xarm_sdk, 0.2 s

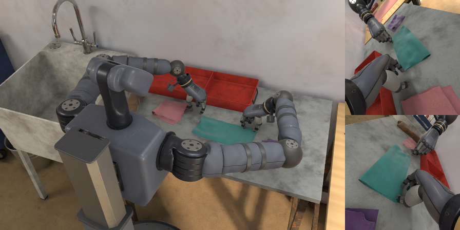R 555 -266 17, 0 6 -100, -4 100 6, 14, tips 15 26 124, 15 68 126, 6 43 74, -10 40 66, -22 39 60. L 539 -16 37, -1 5 -100, -4 100 5, 17, tips 15 -25 124, 15 -69 125, 7 -44 74, -10 -40 66, -21 -39 60. Base. Camera -539 -555 1141, 62 38 -68, 48 -88 -6
right.set_servo_cartesian([554.8, -265.5, 17.5, 176.7, 0.0, -177.7])
right.set_gripper_position(127)
right.move_thumb(14.7, 26.2, 123.9)
right.move_index(14.8, 67.5, 125.6)
right.move_middle(6.2, 43.4, 74.4)
right.move_ring(-10.3, 40.5, 65.5)
right.move_little(-21.8, 39.3, 59.9)
left.set_servo_cartesian([538.7, -16.4, 37.0, 177.2, -0.3, -177.5])
left.set_gripper_position(147)
left.move_thumb(14.8, -24.6, 124.2)
left.move_index(14.9, -68.6, 125.0)
left.move_middle(6.5, -43.7, 74.5)
left.move_ring(-9.8, -40.0, 65.9)
left.move_little(-21.4, -38.7, 59.7)
base.move(0.0, 0.0, 0.0)

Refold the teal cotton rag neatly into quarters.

right.set_servo_cartesian([555.3, -264.9, 15.4, 176.5, 0.0, -177.7])
right.set_gripper_position(128)
right.move_thumb(14.0, 26.5, 123.8)
right.move_index(15.2, 68.3, 125.0)
right.move_middle(6.1, 43.5, 74.6)
right.move_ring(-10.3, 40.5, 64.8)
right.move_little(-21.5, 39.3, 59.9)
left.set_servo_cartesian([538.6, -15.7, 36.2, 177.1, -0.4, -177.5])
left.set_gripper_position(146)
left.move_thumb(14.8, -24.9, 124.2)
left.move_index(14.4, -68.8, 125.0)
left.move_middle(6.1, -43.7, 73.8)
left.move_ring(-9.8, -39.9, 65.8)
left.move_little(-21.2, -38.7, 59.8)
base.move(-0.1, 0.0, 0.0)
